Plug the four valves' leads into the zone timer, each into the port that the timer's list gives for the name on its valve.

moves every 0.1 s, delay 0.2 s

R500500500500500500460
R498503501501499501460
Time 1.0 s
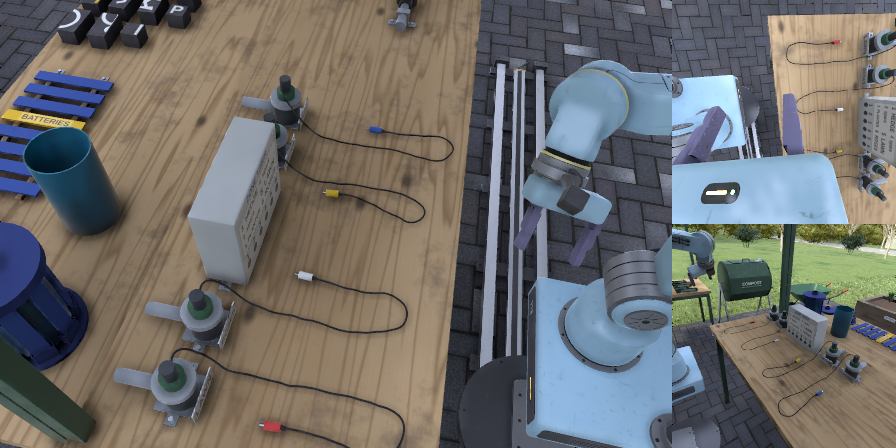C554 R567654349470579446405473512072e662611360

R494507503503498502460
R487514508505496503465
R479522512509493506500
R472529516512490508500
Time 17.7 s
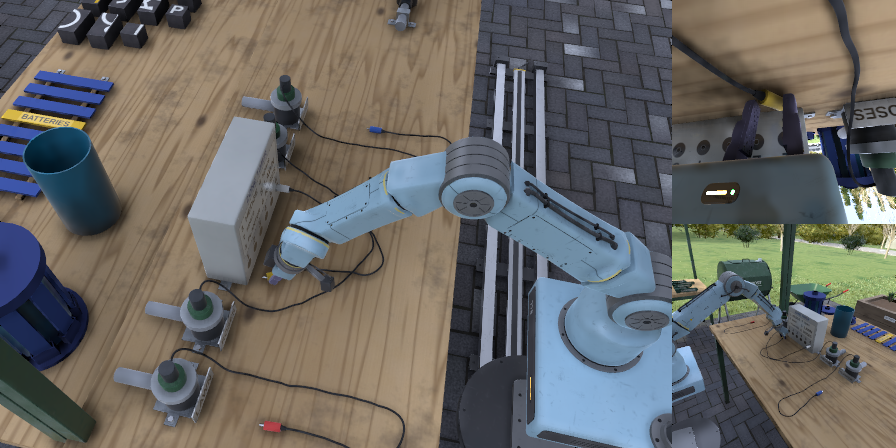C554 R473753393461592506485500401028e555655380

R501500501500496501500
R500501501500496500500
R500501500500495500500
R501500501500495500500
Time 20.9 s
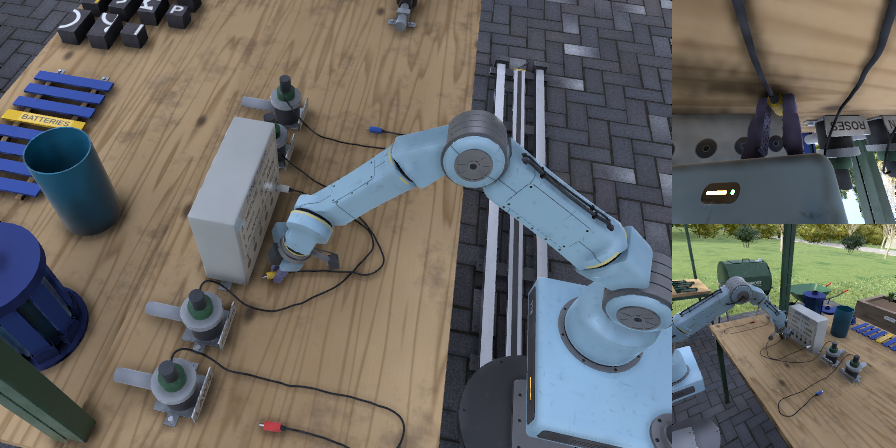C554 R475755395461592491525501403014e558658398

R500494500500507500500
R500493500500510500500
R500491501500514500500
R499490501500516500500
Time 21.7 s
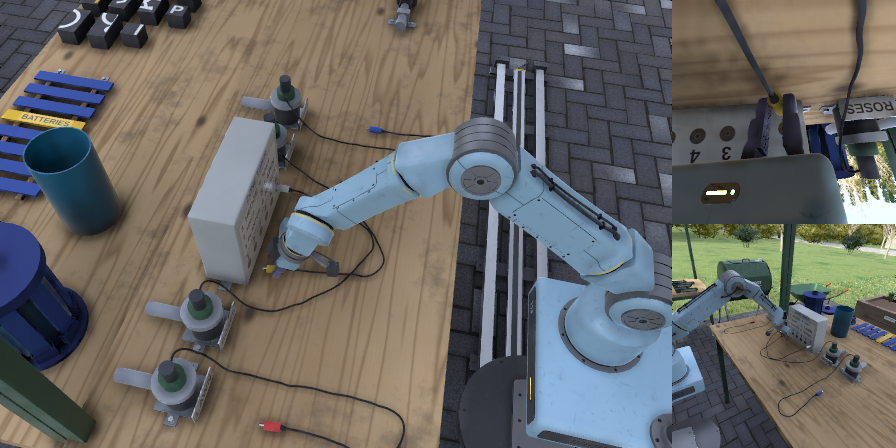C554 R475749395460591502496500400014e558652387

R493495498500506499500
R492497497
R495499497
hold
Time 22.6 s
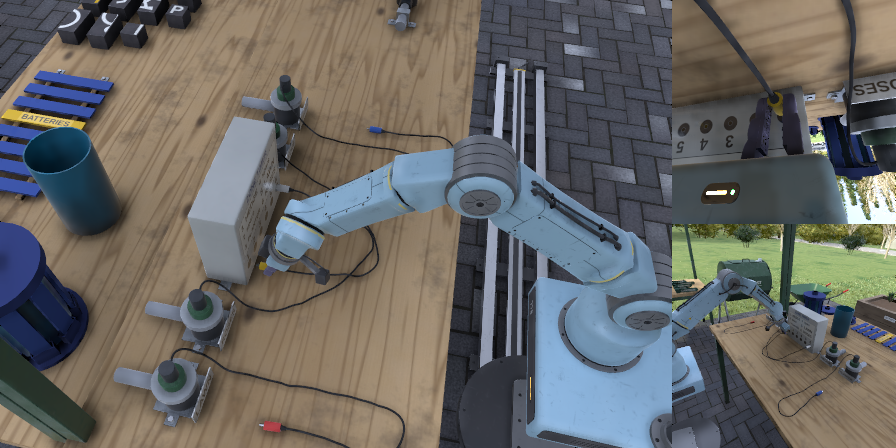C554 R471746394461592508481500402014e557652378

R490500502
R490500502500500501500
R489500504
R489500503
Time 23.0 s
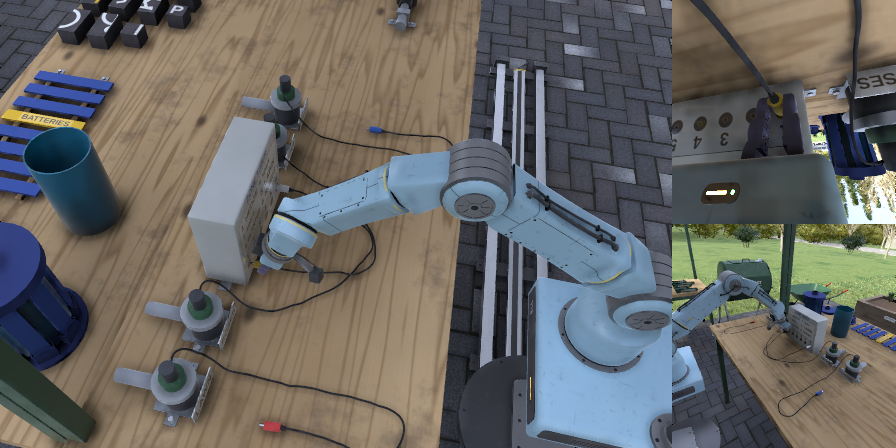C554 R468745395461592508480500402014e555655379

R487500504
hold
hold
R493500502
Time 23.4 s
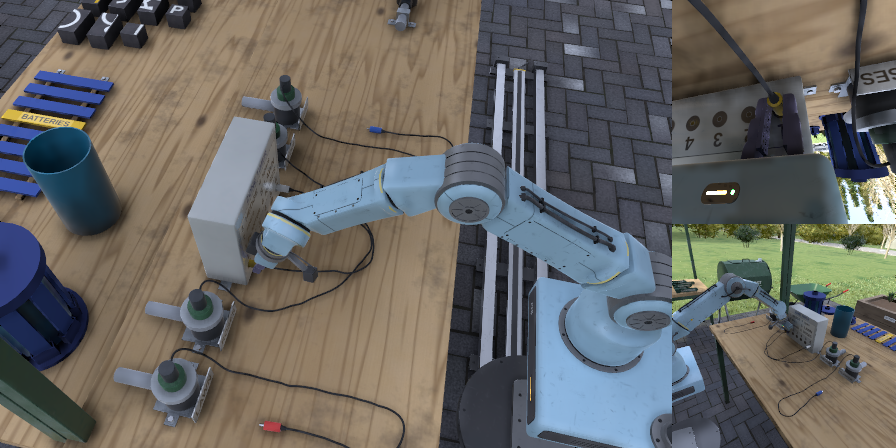C554 R465745395462592508480500402014e553657379

R496500502
R499500501
R501500501
R501500501500500500500
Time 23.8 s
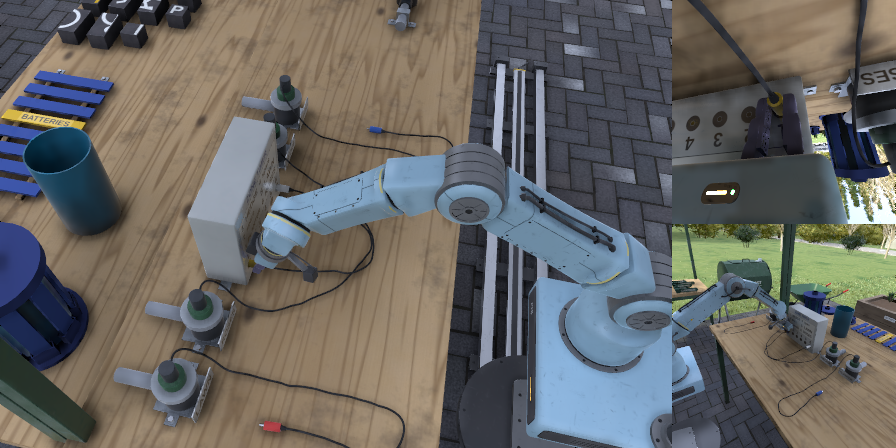C554 R465745395462592508480500402014e554657379

hold
hold
R501500500500500500510
R501500500500500500508
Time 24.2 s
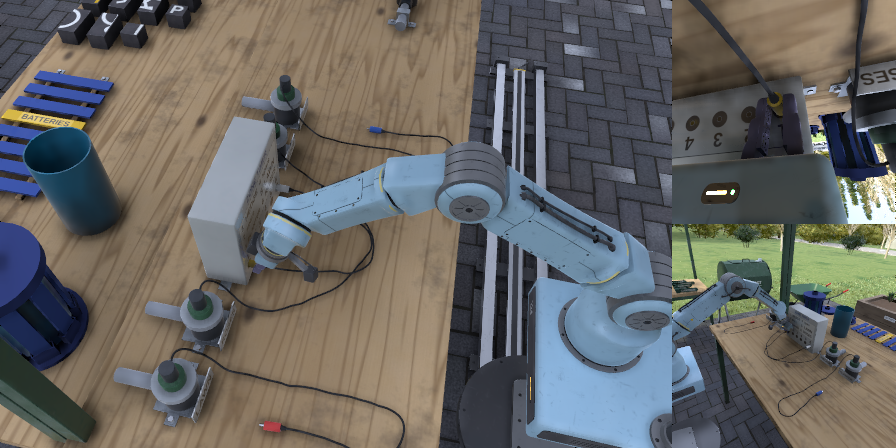C554 R465745395461592508480500402014e554657379

hold
hold
hold
R501499499
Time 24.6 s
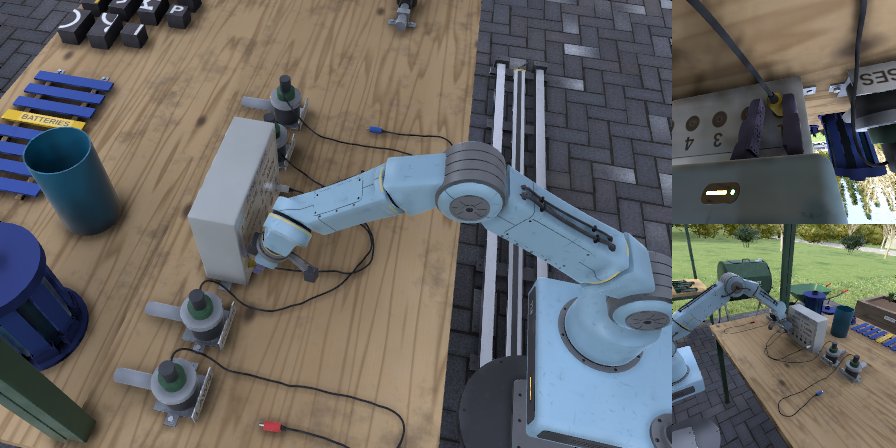C554 R466745395461592508480500402022e554656379

R501498498
R502494498
R504489497500500500505
R509479492
R512474484
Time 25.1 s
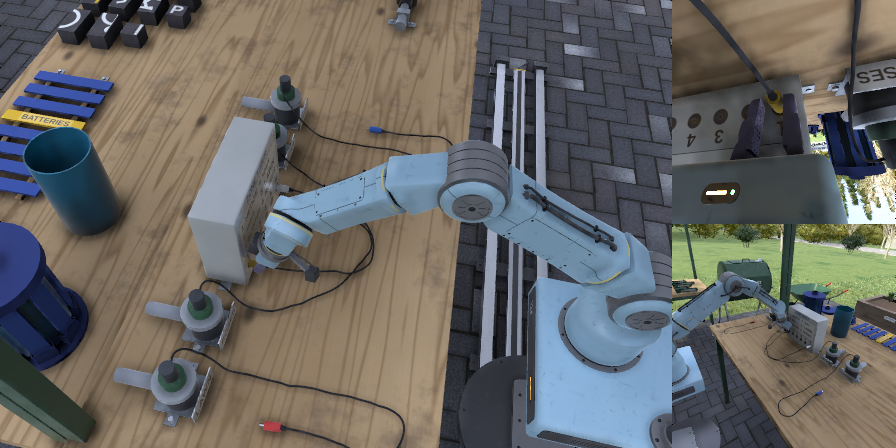C554 R466744394461592508480500402022e554655379

R511480470501499500500
R509490458
R506497450500498500500
R506500450500498500500
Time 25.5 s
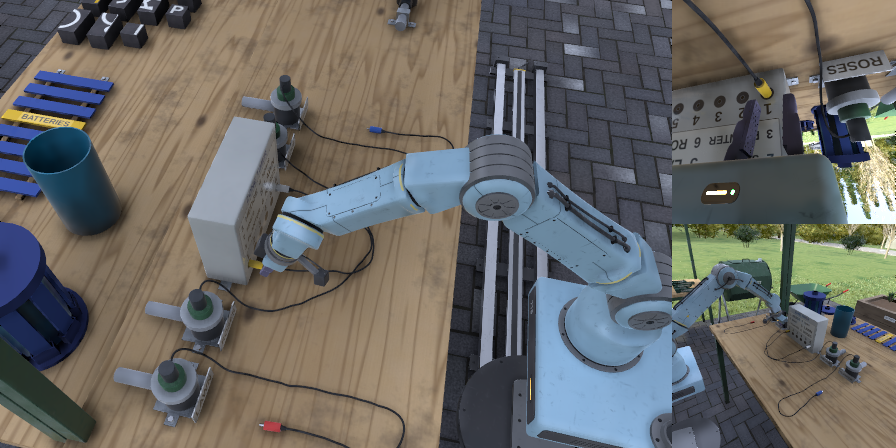C554 R471735385461592508481501402027e560647373

R505502451500498500500
R505503451
R505504451500499500500
R505505450500498500500
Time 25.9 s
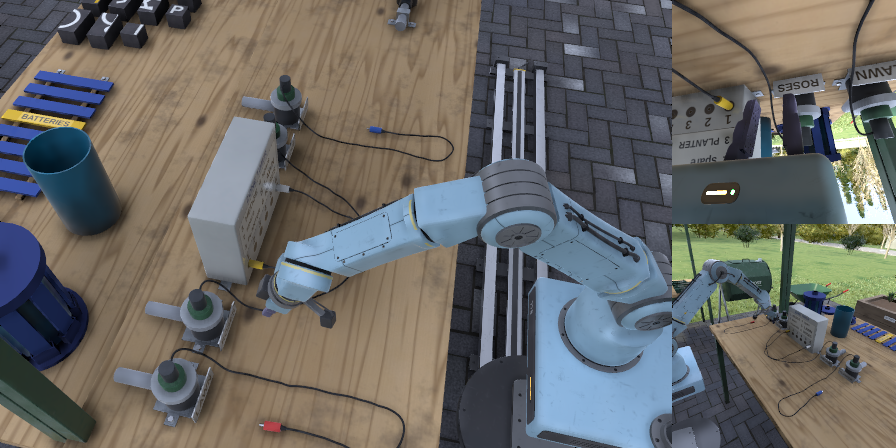C554 R474735363460591507483500401027e562644360

R505507450
R505508452500498500500
R504510452
R504511453
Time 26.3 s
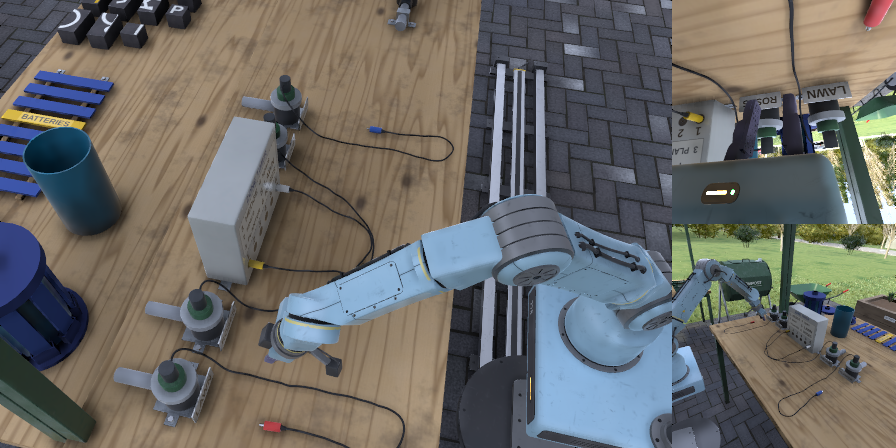C554 R476738341460591506485500401027e564645346

R505513457
R504512464
R503510475
R501507485
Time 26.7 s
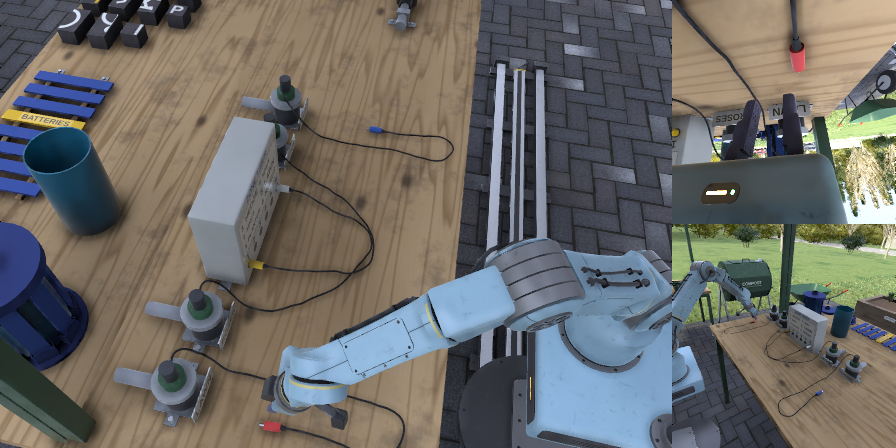C554 R479742322460591506486500401027e565649332

R500503494
R500501498
hold
hold
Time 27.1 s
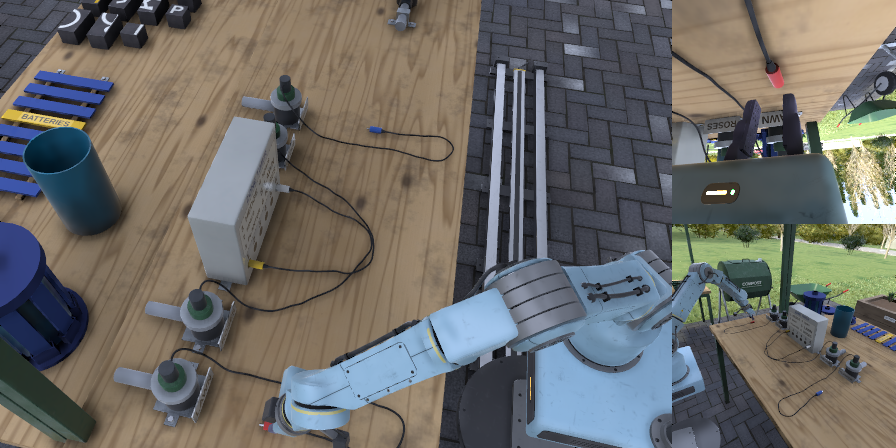C554 R479745316460591506486500401027e565652327

R500505500
R499511501
R499518501
R499521500
R500518501
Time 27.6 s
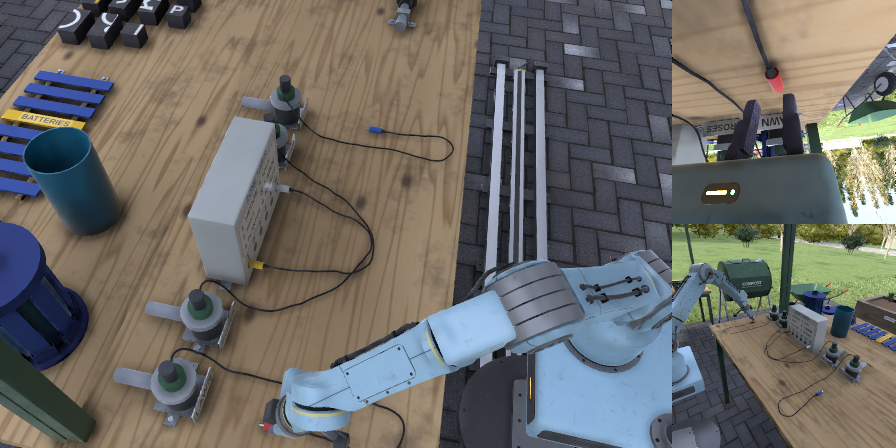C554 R479747316460591506486500401027e564653326

R499511501
R500505502499501500500
hold
R500500500500500500500
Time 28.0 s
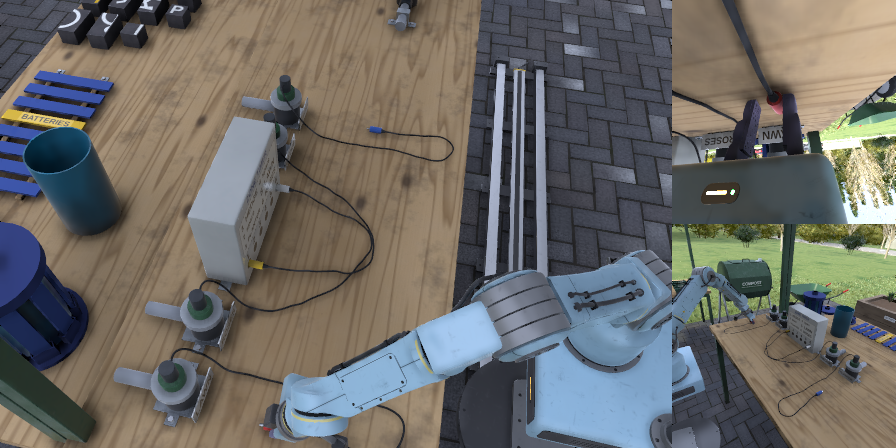C554 R479755316460591506486500401027e562657325

R500501500500500500473
hold
R500501500500500500500
hold
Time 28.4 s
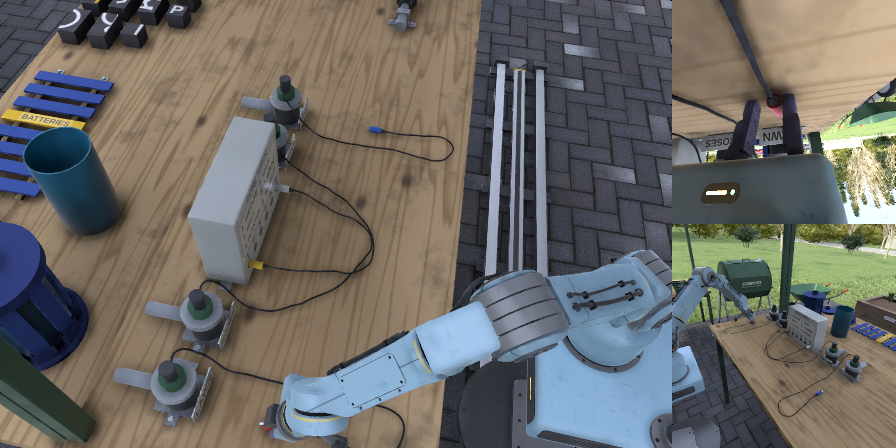C554 R479755316460591506486500401027e561657326

hold
hold
R500499499
R500494499
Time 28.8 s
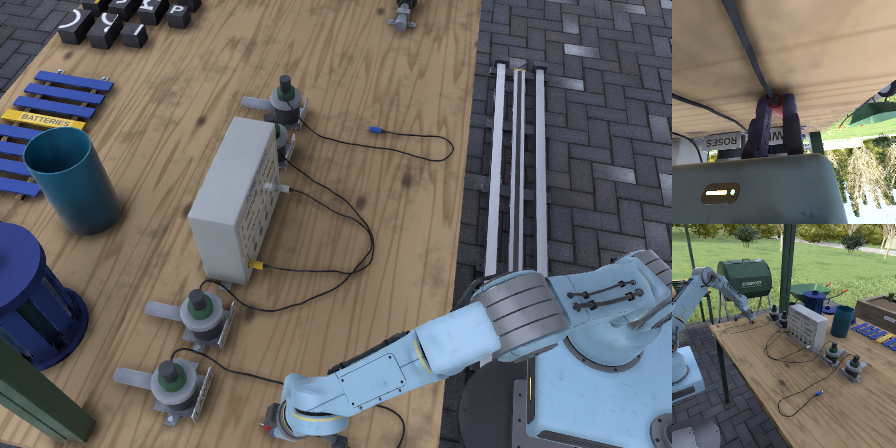C554 R479755317460591506486500401014e562657325

R499487501
R500475506
R501467514
R502469529
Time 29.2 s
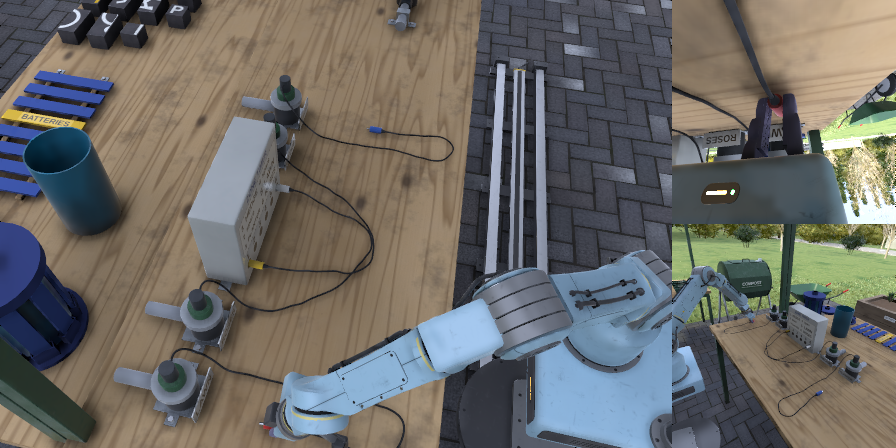C554 R479752316460591506486500401014e562656326

R503479541
R503489548500501500500
R504495550
R504498552
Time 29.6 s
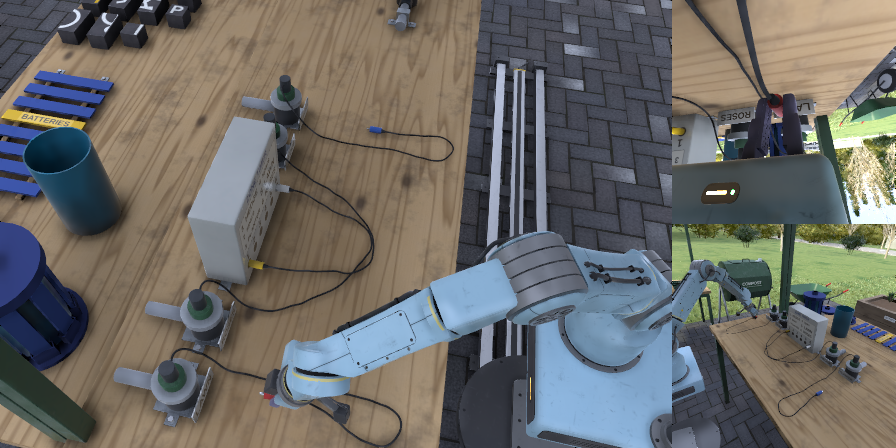C554 R480740328460591506486500401014e566646335

R504499552
R504499552500501500500
R505499551
R505499552500501500500
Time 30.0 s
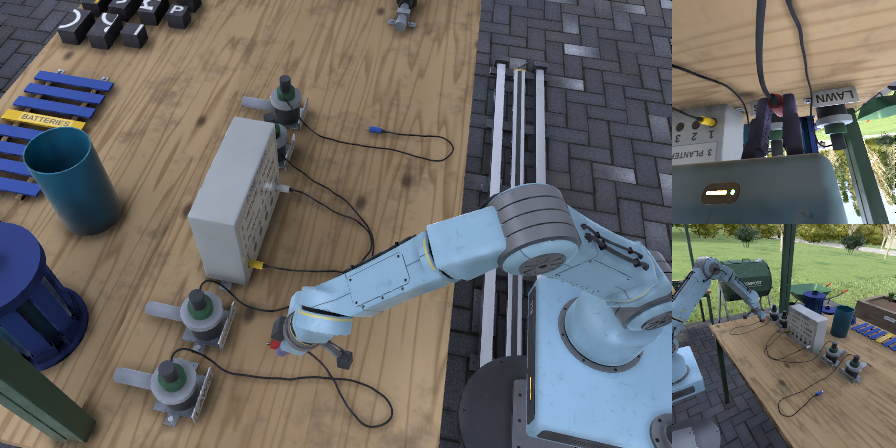C554 R481739351460591506485500401014e565642350

R504498551
R504498551500501500500
R504499551
R504499552
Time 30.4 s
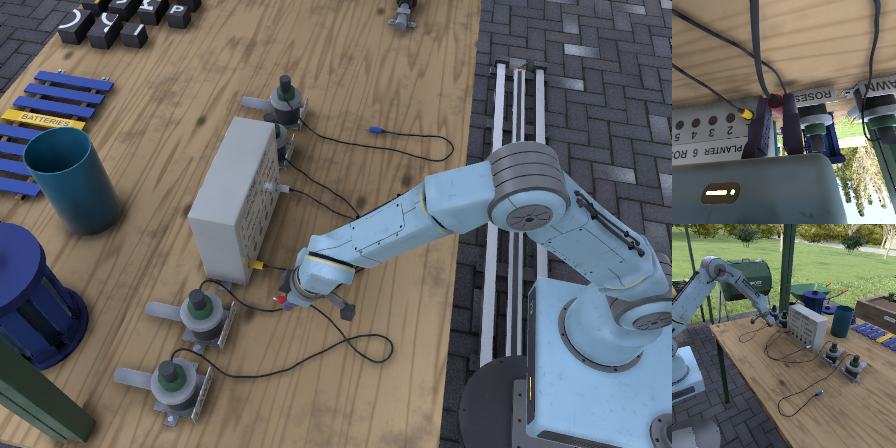C554 R483738373460591507483500401014e566640366

R504499552500501500500
R504498551
R504499551
R504499552501501500500
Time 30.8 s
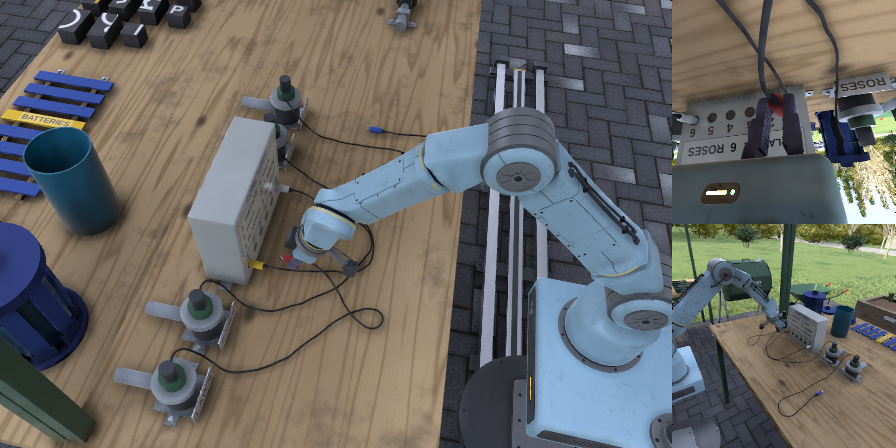C554 R484738396460591507482500402014e567640382

R504500551
R501503548500501500500
R497507544
R492514533
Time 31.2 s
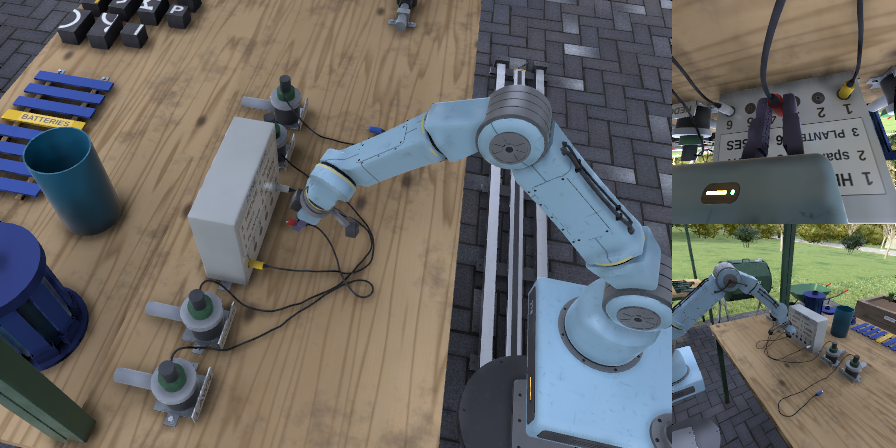C554 R486737419460591508481501402014e569643396

R488517522
R488516512
R491512505
R496506501
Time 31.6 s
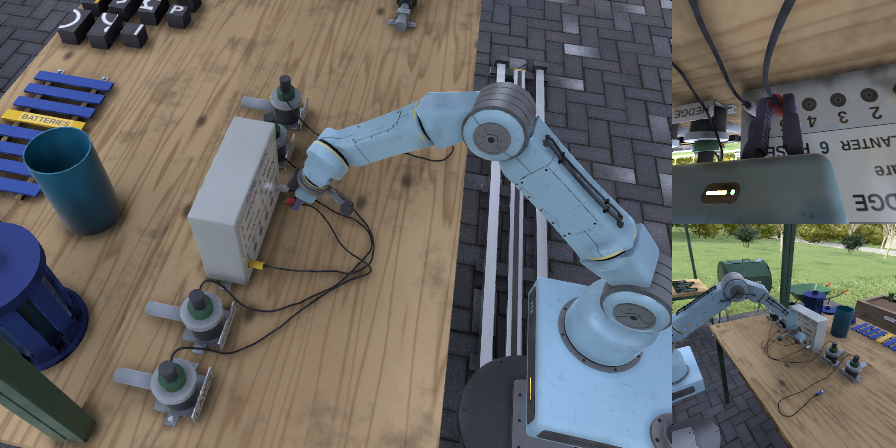C554 R482742434461592508481500402014e567652406

hold
R500500500
hold
R499500500
R497499500500501501500
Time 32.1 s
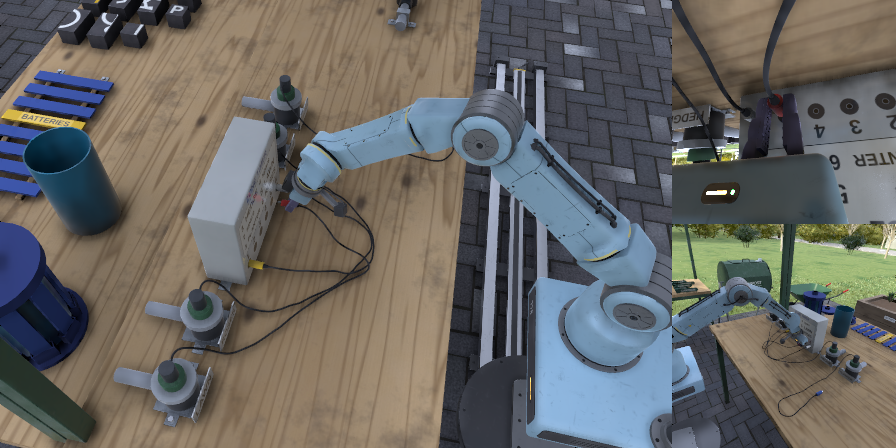C554 R480746435460591508481500402014e564656407

R493500501
R491500502501501501500
R490500502
R490500502500500501500
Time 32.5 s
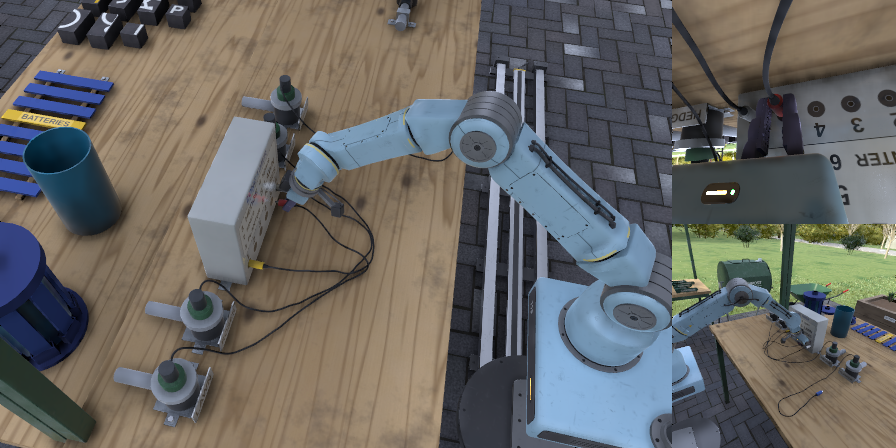C554 R478746435460591509480500402014e564656407

R489499503
R489500503
R488500503501500502500
R490500503
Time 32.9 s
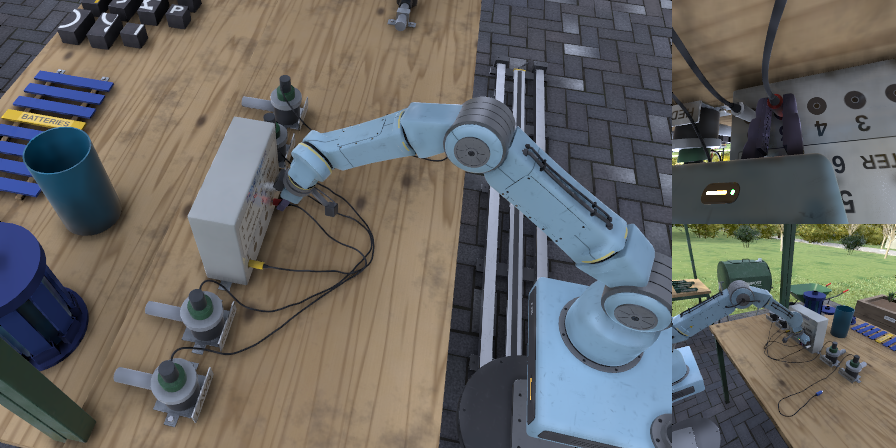C554 R475746436460591509479500402014e562659407

hold
R494500502
R496499501
R499499501501500501500
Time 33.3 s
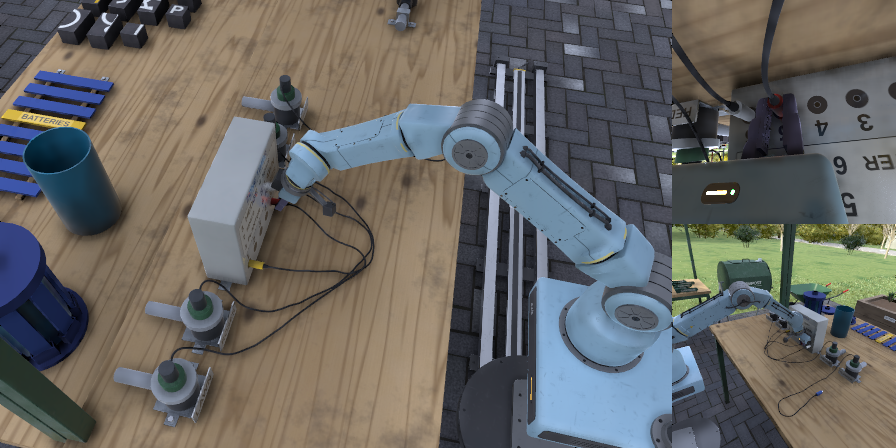C554 R474746436460591509479500402014e561661407

R501499500
hold
R501499500500500500500
hold
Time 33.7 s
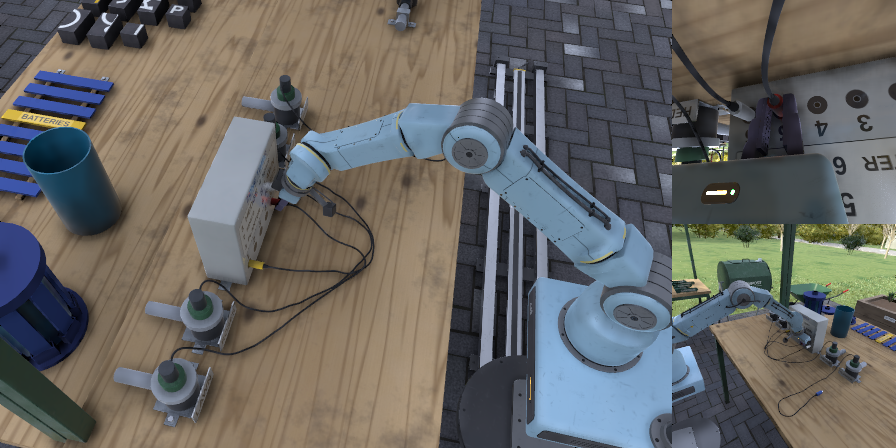C554 R474746436459591509479501402014e561660407

hold
R501499500500500500510
R501499500500500500509
hold
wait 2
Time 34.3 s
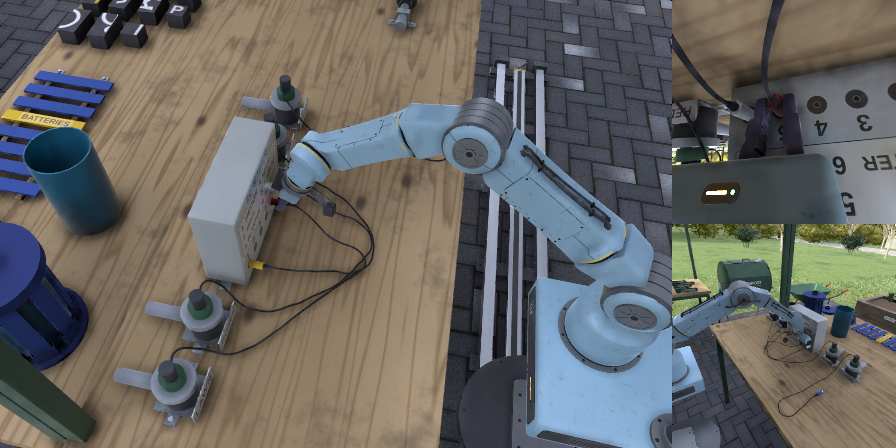C554 R474746436459591509479501402021e561659407

R501500499
R501498498
R503493497
R506487498500500500505
R514478504
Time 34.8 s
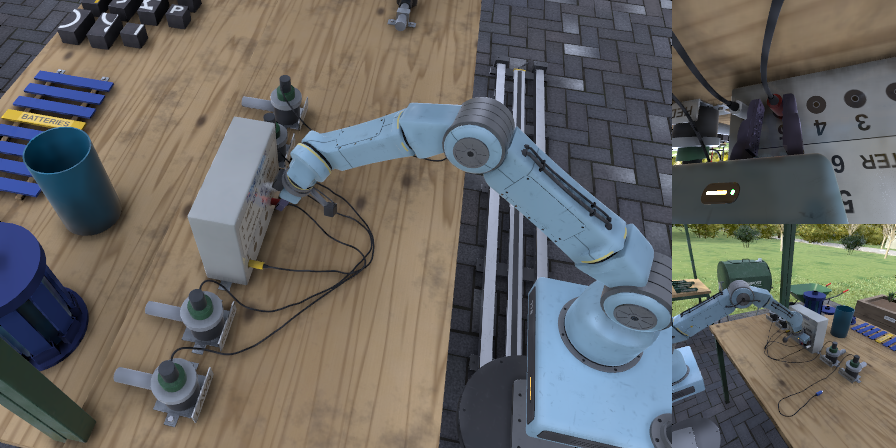C554 R475745436459591509479501402023e562659406

R523474511
R530481524500501500500
R533492535
R534499541499501500500
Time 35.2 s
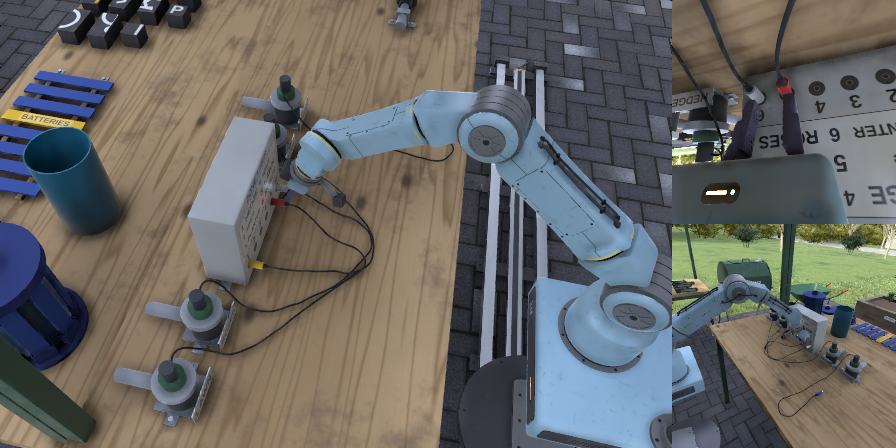C554 R481737438459591510479501402028e568651407

R534501542
R533502541500501499500
R533502542
R533503542500501500500
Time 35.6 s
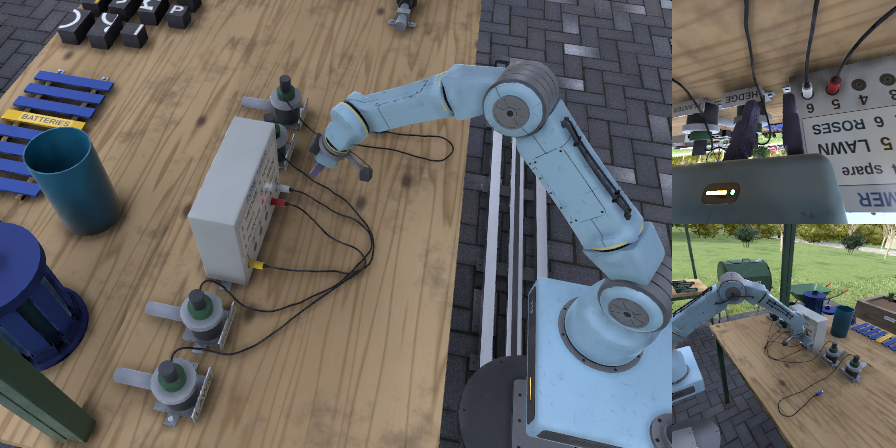C554 R495735454459591509477500403028e578648417

R534504542500502500500
R533506541
R533508541500501500500
R533510542
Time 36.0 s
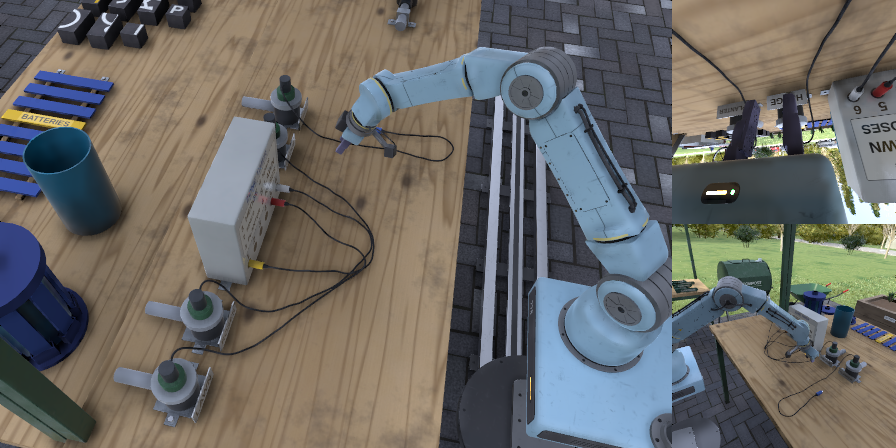C554 R510736473460591510475500403028e588649428

R532511540
R530513536
R527513532
R519510524
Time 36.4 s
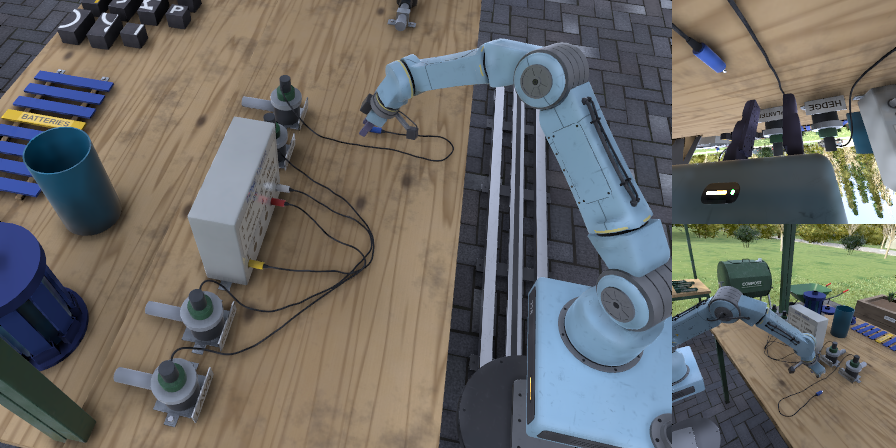C554 R524741491460591511475500403028e597654439

R511507514
R504503506
hold
hold
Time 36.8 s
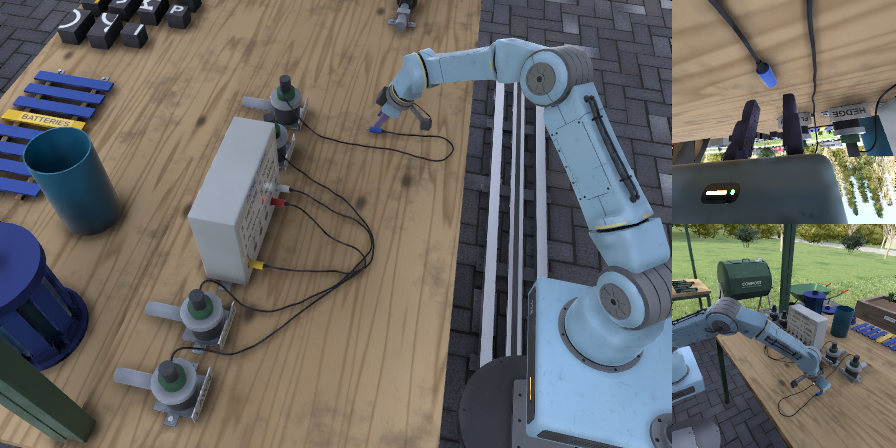C554 R533745502460591510475500403028e602660445

hold
R500505500
R499511501
R499518503
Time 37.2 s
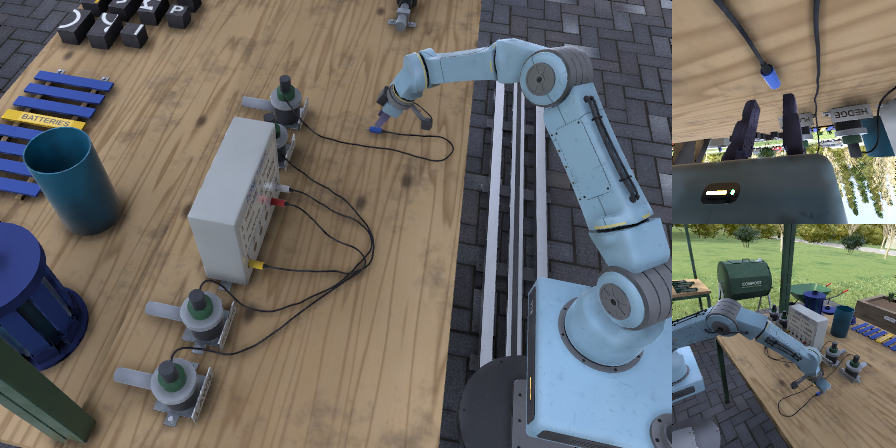C554 R533745503460591511475500403028e602660446

R499520503501499500500
R500517503
R500512502
R500506501
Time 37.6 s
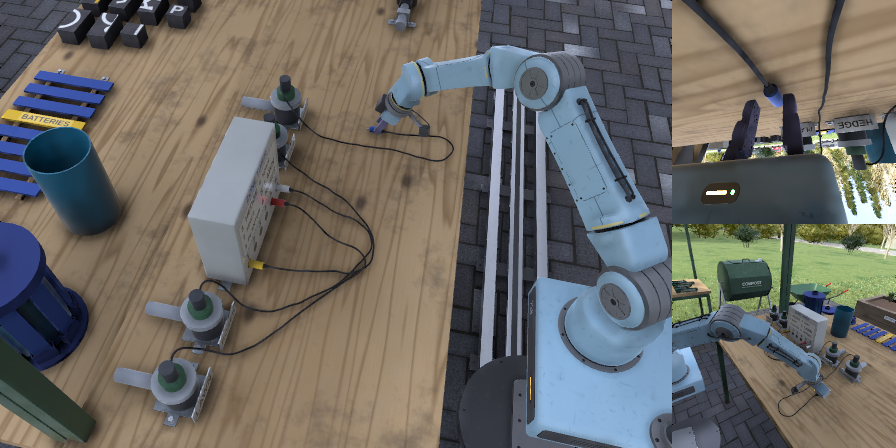C554 R532753504460591511476501403028e601664448

hold
hold
R500500500500500500472
hold
hold
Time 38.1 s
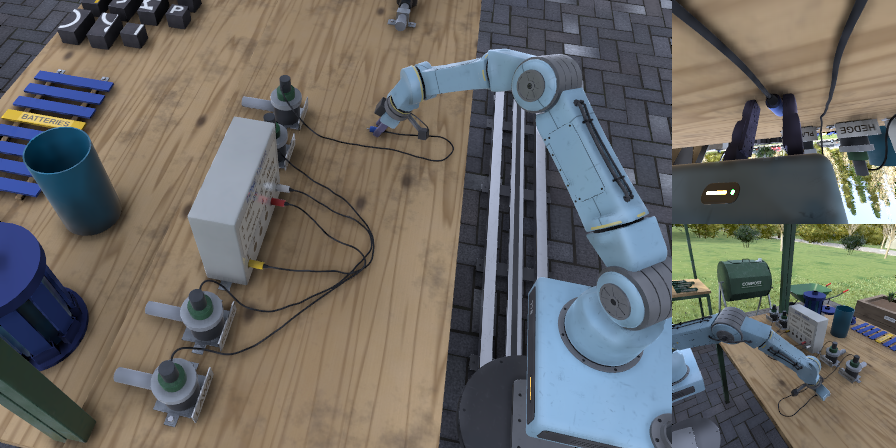C554 R532755504460591511476501403028e601667449

hold
hold
hold
R500497500
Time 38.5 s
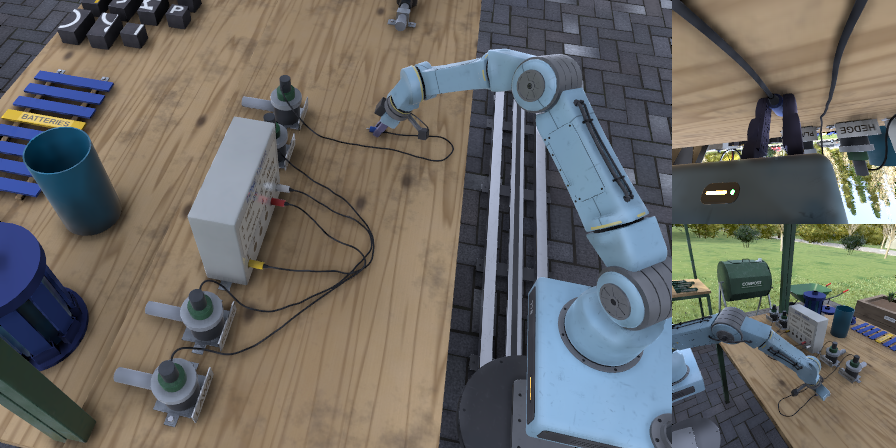C554 R532755504460591511476501403014e601667449

R500491500
R499482497
R496471492
R490468483
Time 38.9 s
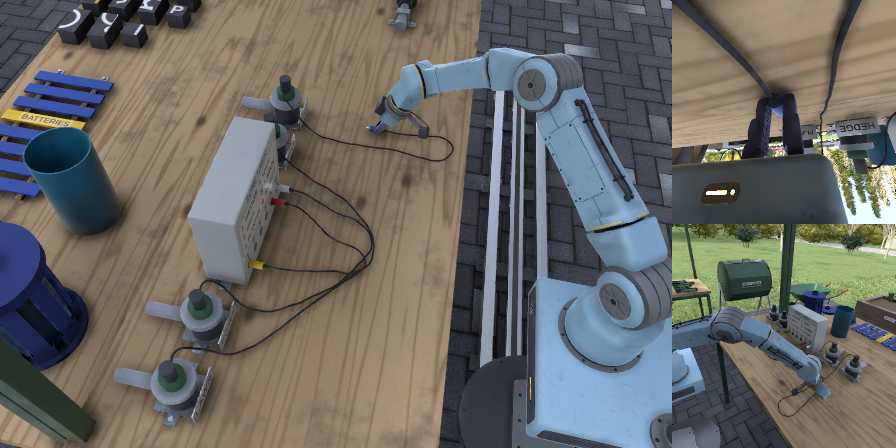C554 R532753504460591511476501403014e601665448

R482473471
R477483461499499499500
R475491457
R476497456500499500500
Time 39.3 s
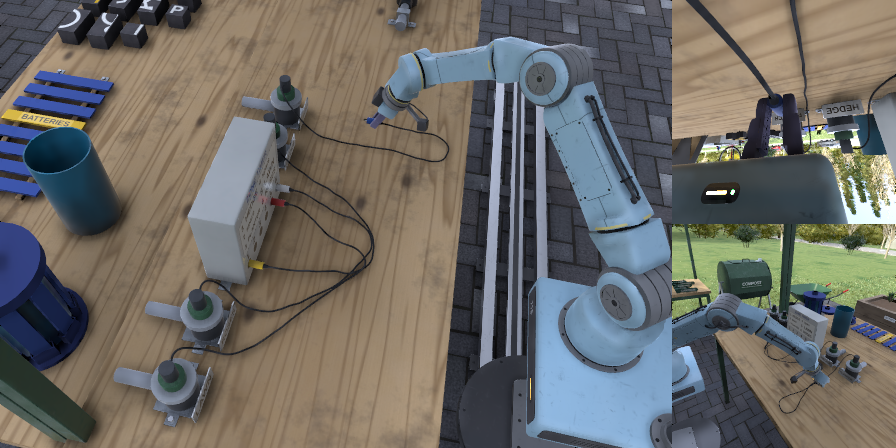C554 R528741496460591511475501403014e600656442

R475499455
R474499455500499500500
R474499456
R475498456
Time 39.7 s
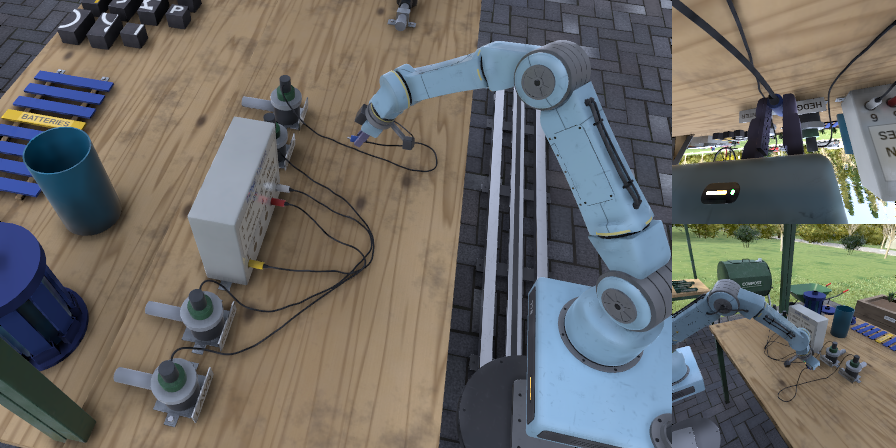C554 R518739477460591510477501403014e593648431

R475498455500499500500
R475499455
R475499456499499500500
R475499456
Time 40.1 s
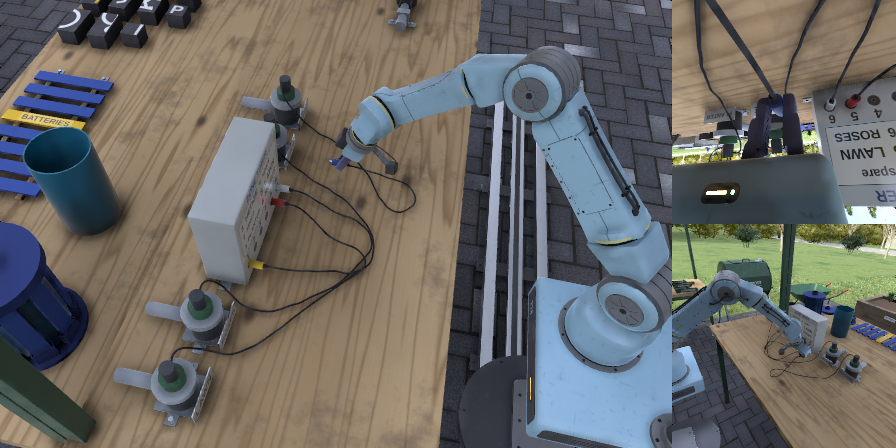C554 R507738457460591510478501402014e584644420

R475498456500499500500
R475498456
R475498456
R474501458500499500500
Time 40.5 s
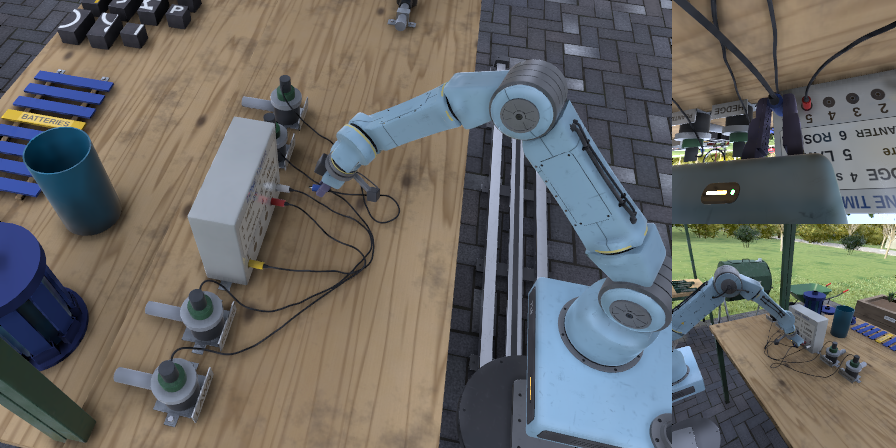C554 R496738437460591509479500402014e576643408

R473505463
R474511473
R477516483
R481517492
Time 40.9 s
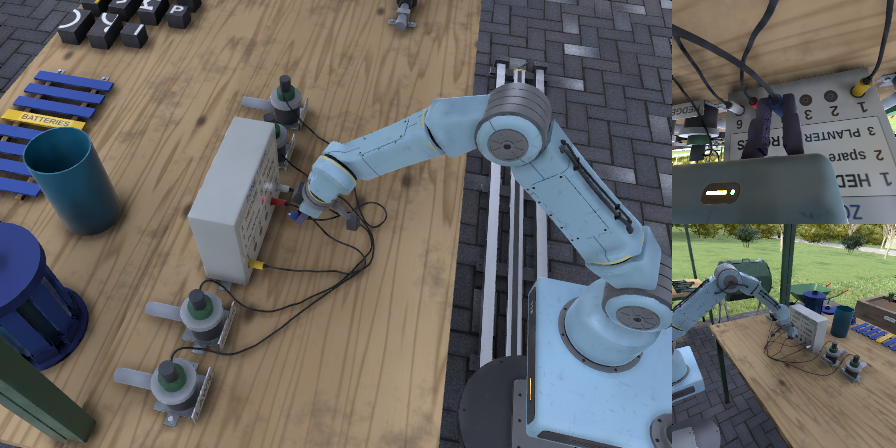C554 R485738419460591509480500402014e568644395

R487514498
R493509500
hold
hold
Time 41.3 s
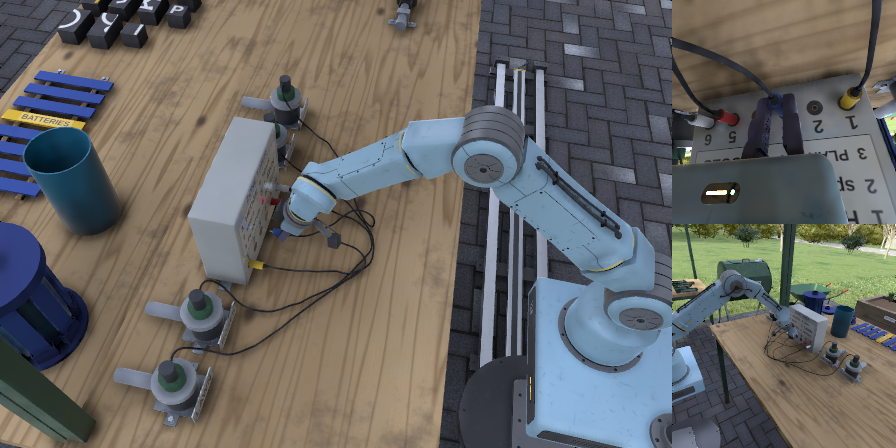C554 R476745414460591508480500402014e561651392

hold
R500500501
hold
R499500501
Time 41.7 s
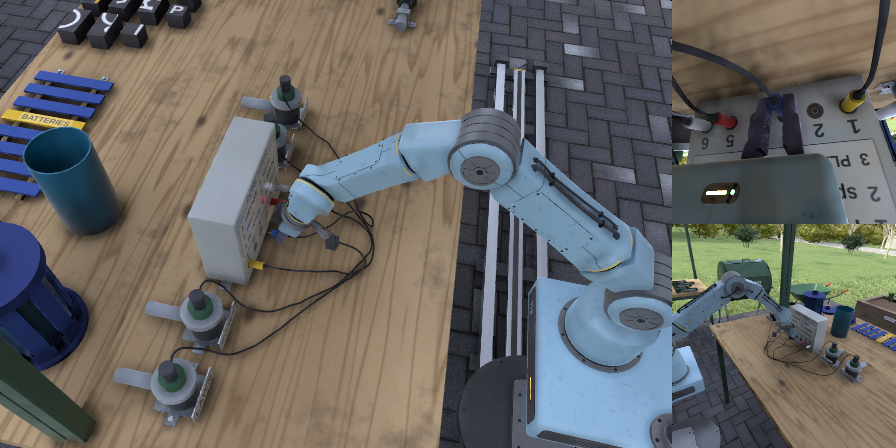C554 R476746414460591508480500402014e560652392

hold
hold
hold
R497500500
R494500501500501501500
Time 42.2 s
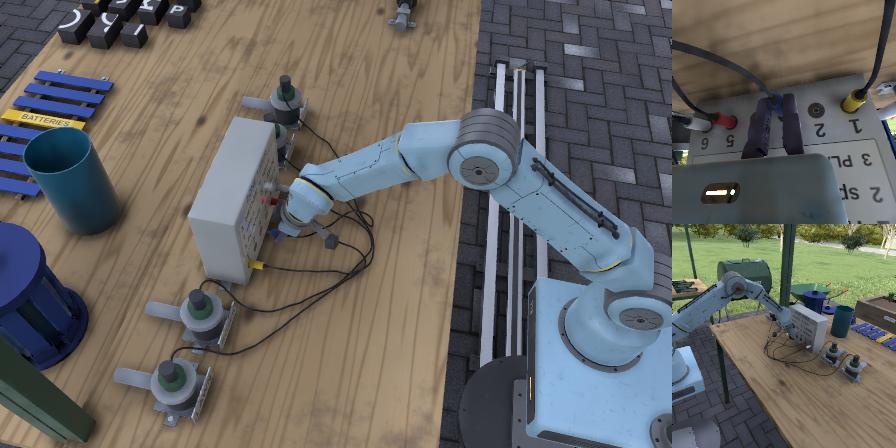C554 R475746415460591508480500402014e560653393

R491500502
R490500502
R490501502500500501500
R489500503
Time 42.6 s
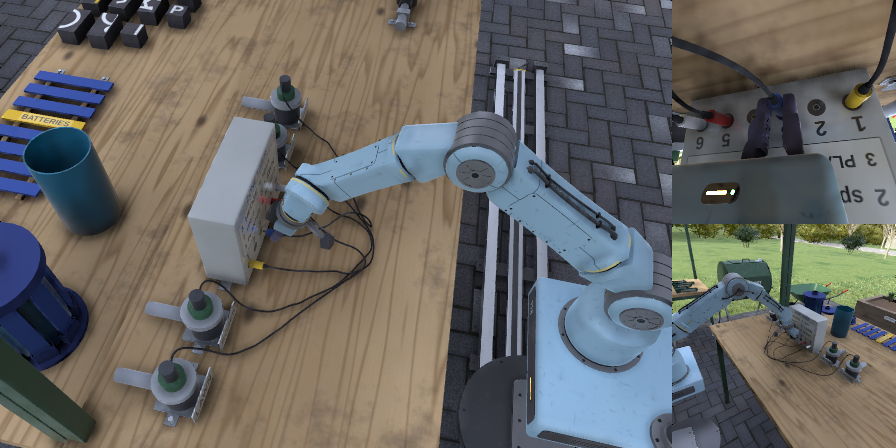C554 R472745415459591509479500402014e559654392

R489500503
R489500503501500502500
R492500502
hold
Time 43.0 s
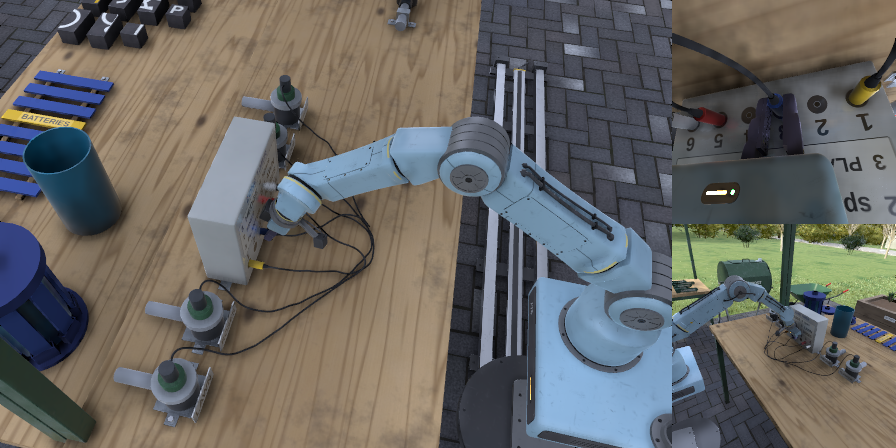C554 R470746416459591509479500402014e557657393

R494500502
R497500501501500501500
R499500501
R501500500500499501500
